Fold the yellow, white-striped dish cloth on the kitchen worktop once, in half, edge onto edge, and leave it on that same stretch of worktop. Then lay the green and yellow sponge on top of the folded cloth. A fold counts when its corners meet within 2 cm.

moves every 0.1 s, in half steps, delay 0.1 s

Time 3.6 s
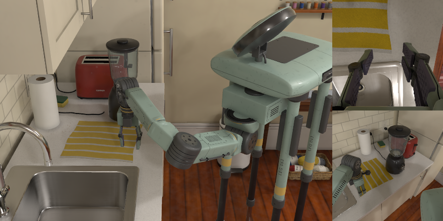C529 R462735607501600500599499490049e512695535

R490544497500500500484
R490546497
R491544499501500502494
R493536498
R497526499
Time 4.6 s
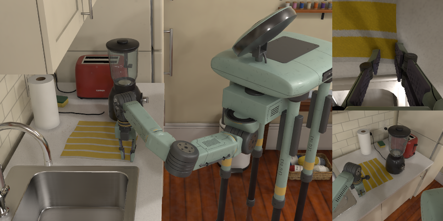C529 R459749607500600500599500490026e511701534

R492506501500500500490
R489506500500500500490
R489506500500500500490
R489506500501500502492
R490508502
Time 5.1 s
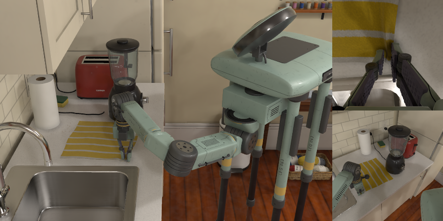C529 R457749607501600500599499490009e510701534

hold
R496506501
R498506501500500500495
R498506501
hold
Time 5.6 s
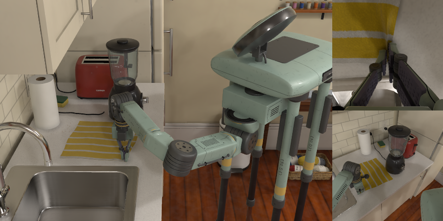C529 R456749607500600500599500490002e509702535

hold
hold
hold
R496490500
R492464501
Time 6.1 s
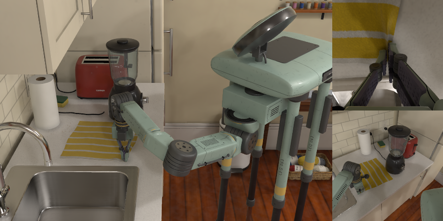C529 R456749607500600500599500490002e509702535

R480434503
R463418505501500502500
R442418505499500503500
R426430506499500503500
R412444509500500504500
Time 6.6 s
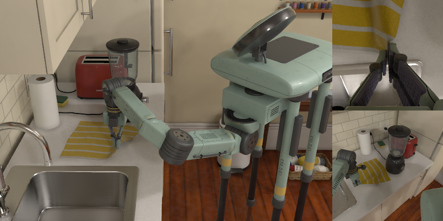C529 R447732608499600500599501490002e506694541

R404464510
R405488508500500504500
R411512508500500504500
R436520505
R467514502
